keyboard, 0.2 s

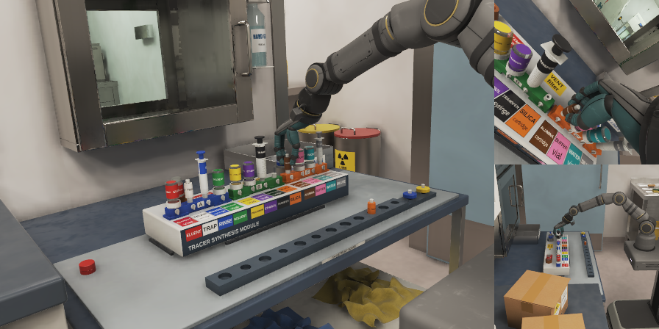R 81 247 984, 0 100 0, -62 0 79, 10, tips 12 27 104, 21 52 106, 5 48 105. Base. Camera 1145, -2 25 97, 100 7 0

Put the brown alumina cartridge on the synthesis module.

> r1 z4 thumb 0 -1 0 index 0 2 0 middle 0 3 0
